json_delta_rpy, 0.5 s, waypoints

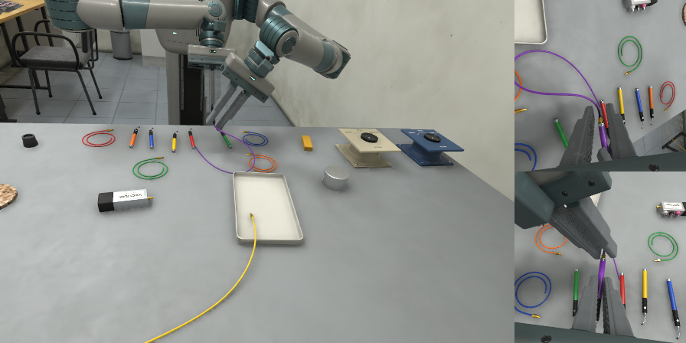R 602 54 96, 56 2 -83, 3 -100 0, 9. L 666 58 89, 0 -51 -86, 2 -86 51, 19. Camera 1369 -4 427, -80 22 -56, 18 98 13

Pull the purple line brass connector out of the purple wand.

{"right": {"position": {"x": -0.1, "y": 0.0, "z": -0.1}, "grip": 0.00}, "left": {"position": {"x": 2.0, "y": 0.9, "z": -0.4}, "rotation": {"roll": -0.5, "pitch": 0.1, "yaw": 0.0}, "grip": 0.00}}
